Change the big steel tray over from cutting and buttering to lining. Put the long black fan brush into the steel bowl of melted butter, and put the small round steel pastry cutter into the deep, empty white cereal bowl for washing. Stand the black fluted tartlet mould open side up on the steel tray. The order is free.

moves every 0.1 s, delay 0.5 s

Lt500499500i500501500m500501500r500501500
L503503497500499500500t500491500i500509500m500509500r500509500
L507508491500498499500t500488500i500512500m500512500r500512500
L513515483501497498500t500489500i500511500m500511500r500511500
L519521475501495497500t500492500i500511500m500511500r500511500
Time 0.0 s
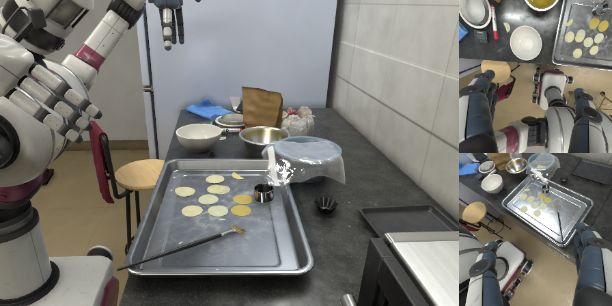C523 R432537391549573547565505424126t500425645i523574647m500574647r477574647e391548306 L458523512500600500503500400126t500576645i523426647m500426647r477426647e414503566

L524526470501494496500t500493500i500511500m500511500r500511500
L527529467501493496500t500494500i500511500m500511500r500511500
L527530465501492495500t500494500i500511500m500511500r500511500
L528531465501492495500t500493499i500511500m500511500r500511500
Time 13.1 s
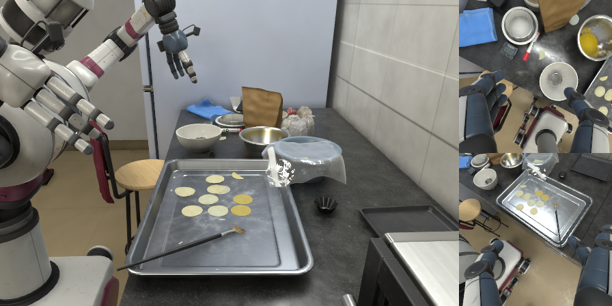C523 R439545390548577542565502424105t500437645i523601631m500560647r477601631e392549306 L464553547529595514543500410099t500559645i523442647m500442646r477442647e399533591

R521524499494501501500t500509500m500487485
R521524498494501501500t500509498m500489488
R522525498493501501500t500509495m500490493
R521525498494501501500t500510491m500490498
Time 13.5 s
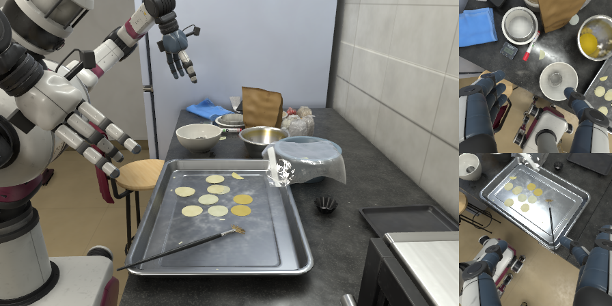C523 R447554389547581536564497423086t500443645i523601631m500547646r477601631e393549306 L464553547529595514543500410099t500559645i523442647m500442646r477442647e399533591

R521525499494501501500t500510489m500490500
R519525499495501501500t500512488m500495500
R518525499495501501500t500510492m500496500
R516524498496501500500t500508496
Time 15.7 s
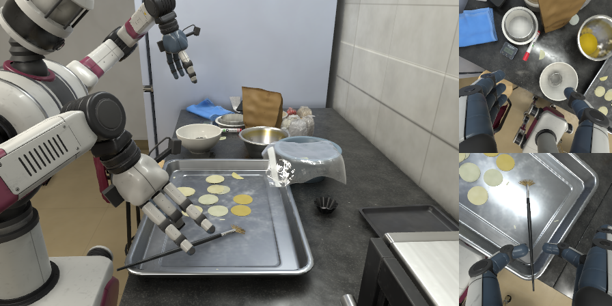C523 R473589386542589514562483423020t500480629i523599632m500518631r477599632e410552310 L464553547529595514543500410099t500559645i523442647m500442646r477442647e399533591

R500517500t500506500m500495500
R500513500m500495500
R500507500t500504500m500495500
Rt500503500m500495500
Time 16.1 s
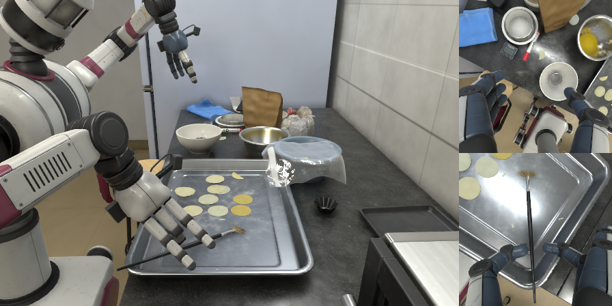C523 R473600386542590514562482424020t500480629i523599632m500518631r477599632e409555309 L464553547529595514543500410099t500559645i523442647m500442646r477442647e399533591

Rt500503500m500495500
Rt500504499m500495500
Rt500500499m500498499
Rt500502497i500502498m500495496r500502498
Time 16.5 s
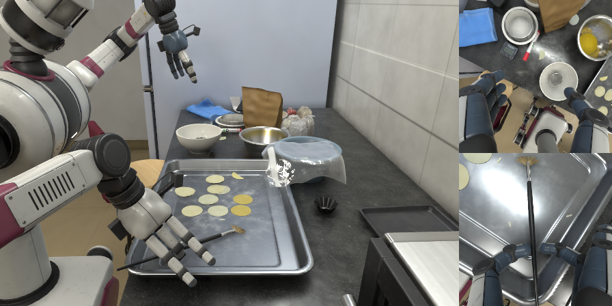C523 R473606386542590514562482424012t500484629i523599633m500514631r477599633e409556309 L464553547529595514543500410099t500559645i523442647m500442646r477442647e399533591

Rt500504496i500498501m500492494r500498501
Rt500505496i500495504m500492495r500496504
Rt500505497i500495504m500492496r500495504
R500495500i500497502r500496503
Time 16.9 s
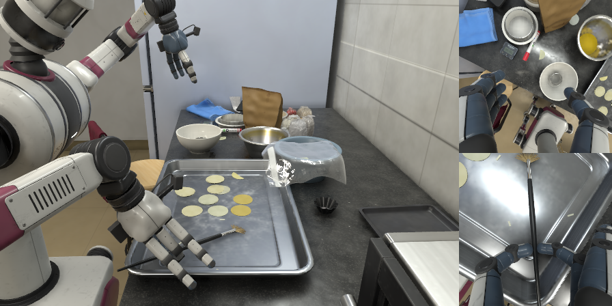C523 R473607386542590514562482424004t500487630i523599633m500509632r477599633e409556309 L464553547529595514543500410099t500559645i523442647m500442646r477442647e399533591

R500486500t500505498i500498501r500496503e500501499
R500476500i500498501
R500471500i500496502
R500471500i500495503
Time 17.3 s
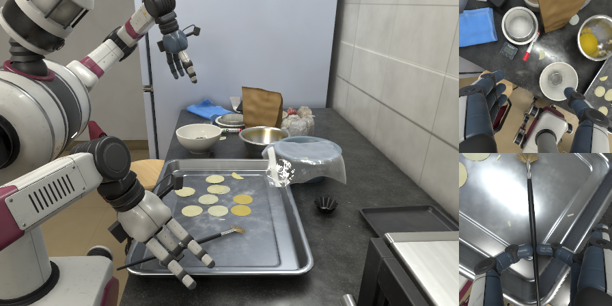C523 R473607386542590514562482424003t500487628i523593637m500508629r477594637e409556309 L464553547529595514543500410099t500559645i523442647m500442646r477442647e399533591

R500478500i500494503
R500487500
R501494501500499500500i500496502r500499500
Ri500496502
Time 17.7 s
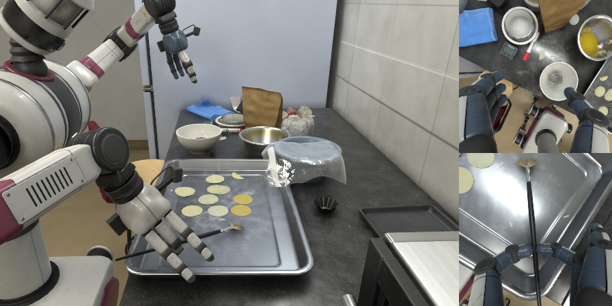C523 R473600386542590514562482424003t500488628i523589640m500508630r477590639e409555309 L464553547529595514543500410099t500559645i523442647m500442646r477442647e399533591

R500500500
Ri500497501r500496502
R500500501i500497501r500494503
R504495506499498500500r500494503
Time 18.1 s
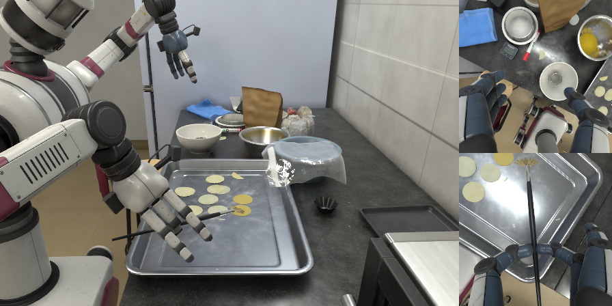C523 R472592386542590514562482424003t500488628i523583643m500508630r477589640e410553309 L464553547529595514543500410099t500559645i523442647m500442646r477442647e399533591

R509489513499496499500r500495503
R514483522498493498500r500495502
R519478529496490497500
R523474535495488497500
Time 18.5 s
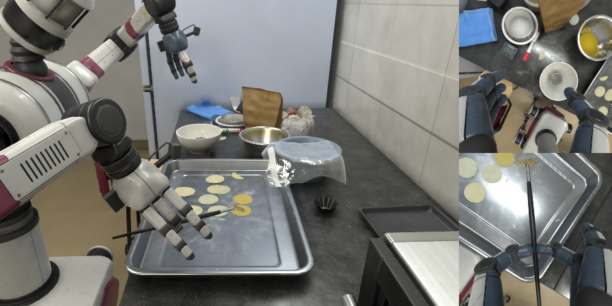C523 R473591386542590514563482424003t500488628i523579645m500508630r477586641e410553309 L464553547529595514543500410099t500559645i523442647m500442647r477442647e399533591

R525473539495487497500
R526475542496486496500
R526478543496486496500e538487535
R527481543495486496500
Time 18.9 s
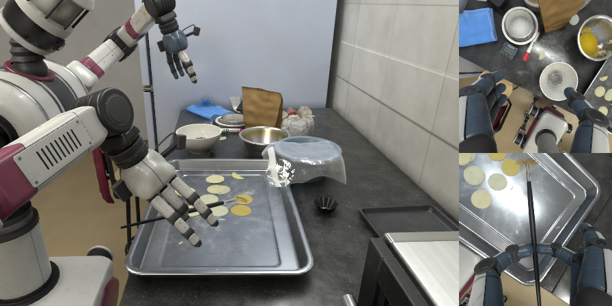C523 R477586393543589515568479429003t500488628i523578645m500508630r477579645e421549315 L464553547529595514543500410099t500559645i523442647m500442646r477442647e399533591

R528484544495486496500
R528486544495485495500
R529489545495485495500
R529492545495485496500
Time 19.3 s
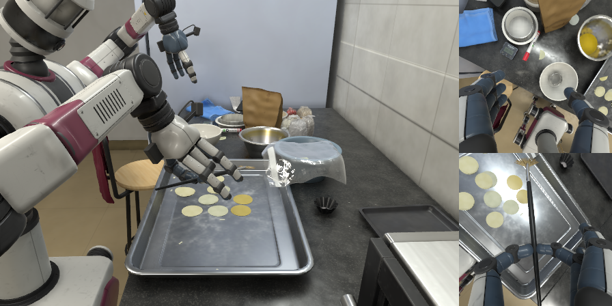C523 R488576409543589517579472445003t500488628i523578645m500508630r477578645e439541328 L464553547529595514543500410099t500559645i523442647m500442646r477442647e399533591

R529494546495484496500
R529495545495484495500e520498544
R530495545495485495500e517500545
R530496545495485495500 Le502502500
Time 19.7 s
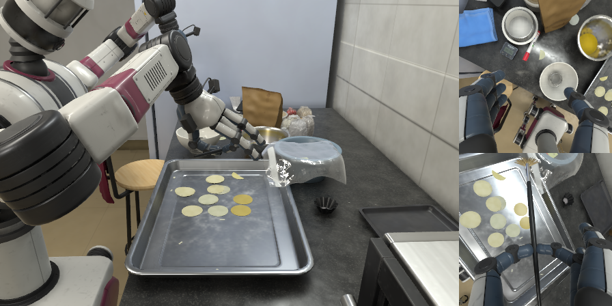C523 R498570425544588519586465463003t500488628i523578645m500508630r477578645e449537341 L464553547529595514543500410099t500559645i523442647m500442647r477442647e399533591

R529496546495485495500
R529498545495485495500
R528500544494486495500
R521508539494488496500
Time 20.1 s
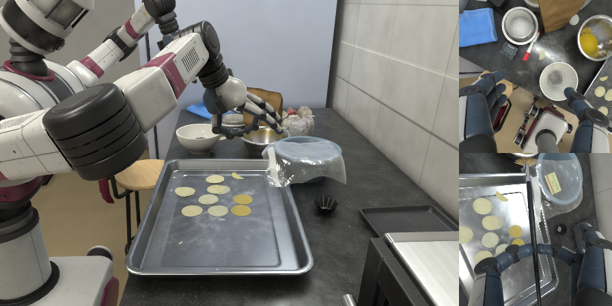C523 R512566447544587522590458489003t500488628i523578645m500508630r477578645e460535364 L464553547529595514543500410099t500559645i523442647m500442646r477442647e399533591

R515516534493492497500
R510525528493495498500
R505529523493498498500
R502529519493499498500
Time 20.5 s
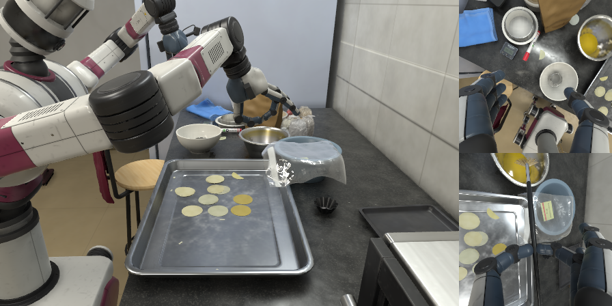C523 R524565466543587524588453512003t500488628i523578645m500508630r477578645e464534386 L465553547529595514543500410099t500559645i523442647m500442646r477442647e400534591

R500528515494500499500
R499523511496500499500
R499518508498500499500
R500514505499500500500
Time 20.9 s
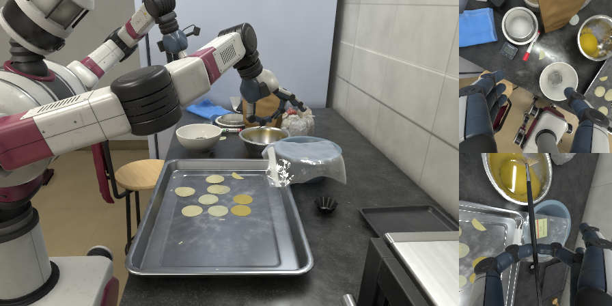C523 R529571478543588521584453526003t500488628i523578645m500508630r477578645e465536399 L464553547529595514543500410099t500559645i523442647m500442646r477442647e400534591

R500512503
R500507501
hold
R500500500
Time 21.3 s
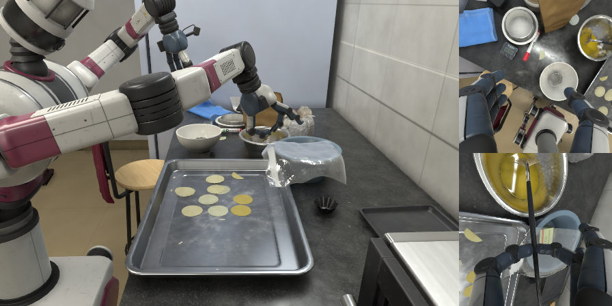C523 R530582485544589513584454530003t500488628i523578645m500508630r477578645e464540409 L464553547529595514543500410099t500559645i523442647m500442646r477442647e400534591

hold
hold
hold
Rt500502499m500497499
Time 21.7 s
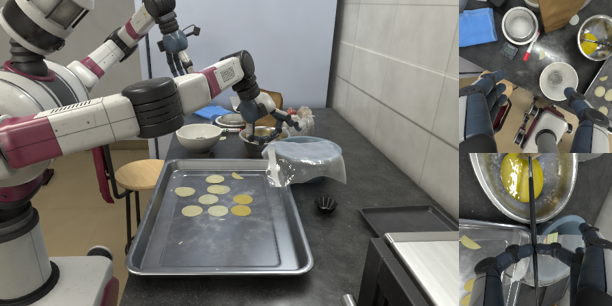C523 R529587487544589512584454531002t500488629i523578645m500508630r477578645e464542411 L464553547529595514543500410099t500559645i523442647m500442646r477442647e400534591

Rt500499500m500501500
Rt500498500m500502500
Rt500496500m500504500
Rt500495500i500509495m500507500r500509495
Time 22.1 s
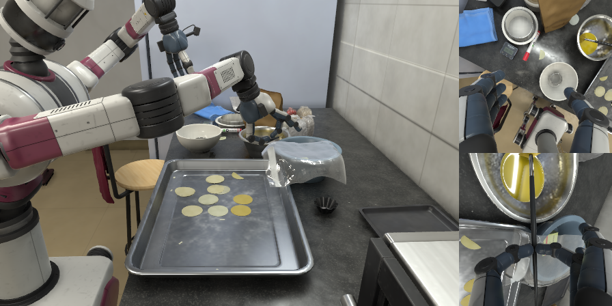C523 R529587487544589512584454531002t500488629i523578645m500507630r477578645e464542411 L464553547529595514543500410099t500559645i523442647m500442646r477442647e400534591

Ri500514492m500506501r500517491
Ri500514492m500505501
Ri500516490r500512491
Ri500512492r500509493
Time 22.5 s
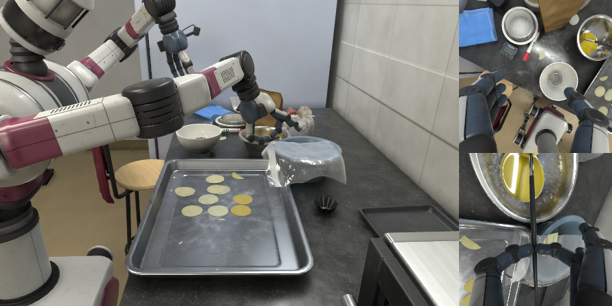C523 R529587487544589512584454531003t500487629i523578645m500508630r477578645e464542411 L464553547529595514543500410099t500559645i523442647m500442646r477442647e400534591

Rt500498500i500508494m500502500r500507494
R500496500t500497500i500503497m500503500r500505496
R500491500
R500482500i500502498r500503497
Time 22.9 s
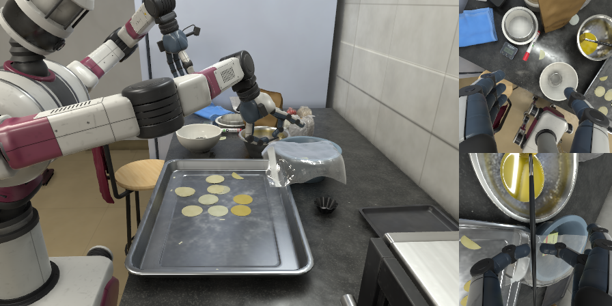C523 R529587487544589512584454531014t500483629i523591638m500515630r477594636e464542411 L464553547529595514543500410099t500559645i523442647m500442646r477442647e400534591

R500475500i500504496r500502498
R499467500i500504496r500502498
R498462500r500503497
R491460498501503501500i500504496r500503497
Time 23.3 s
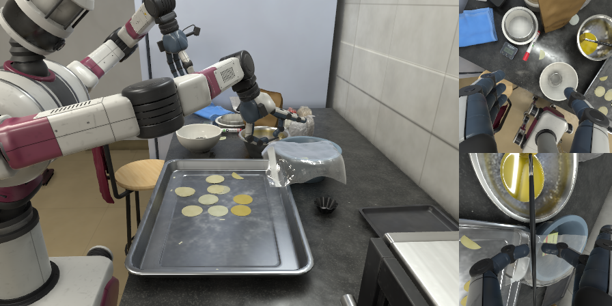C523 R529587487544589512584454531018t500481628i523601630m500517631r477601631e464542411 L464553547529595514543500410099t500559645i523442647m500442646r477442647e400534591

R483463496502506501500i500504496
R477471494503507502500
R474480493503508503500
R476488493503508503500
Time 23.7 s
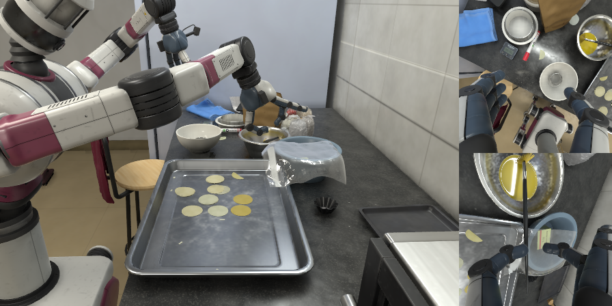C523 R529575486544589513584454531021t500480628i523600631m500519631r477601631e462535413 L464553547529595514543500410099t500559645i523442647m500442646r477442647e400534591

R479492495503507502500
R484494496502505502500
R488496497501503501500
R494498498501502501500
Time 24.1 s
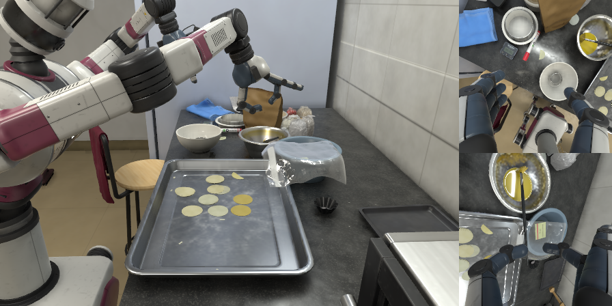C523 R522561485543589512587455522021t500480628i523600632m500519631r477601631e460527409 L464553547529595514543500410099t500559645i523442647m500442646r477442647e400534591

hold
R500500500
hold
hold
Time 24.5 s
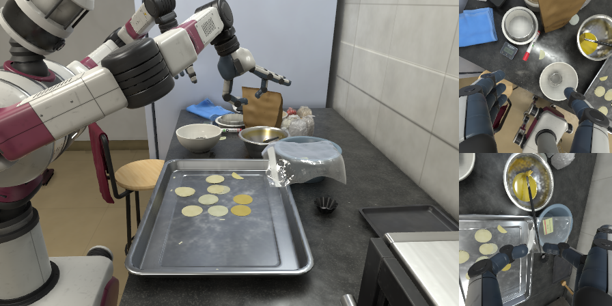C523 R514557483542590512589457513021t500480628i523600632m500519631r477600631e460525404 L464553547529595514543500410099t500559645i523442647m500442646r477442647e400534591

Rt500499502i500503497m500501501r500503498
Rt500490510i500498502m500510509r500497502
Rt500472518i500487509m500529517r500487509
Rt500456515i500479513m500545515r500477514
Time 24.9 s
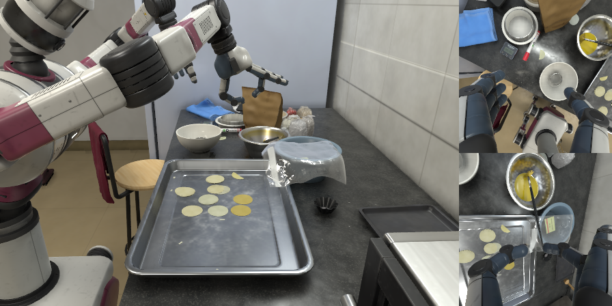C523 R513557482542590512590457511021t500480628i523600632m500519631r477600631e460525404 L464553547529595514543500410099t500559645i523442647m500442647r477442647e400534591

Rt500459508i500482511m500539507r500478513
Rt500470500i500486507m500523500
Rt500483497i500492503m500513497
Rm500507498r500497501
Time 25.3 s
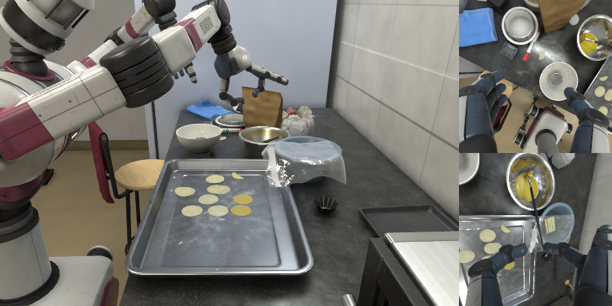C523 R513557482542590512590457511033t500474635i523598633m500525637r477599632e460524404 L464553547529595514543500410099t500559645i523442647m500442646r477442647e400534591

hold
R500500498500501500500t500505499i500493500m500494500r500493500
R501501494501503500500t500511500i500488500m500488500r500488500
R503503489503507501500t500511500i500489500m500489500r500489500
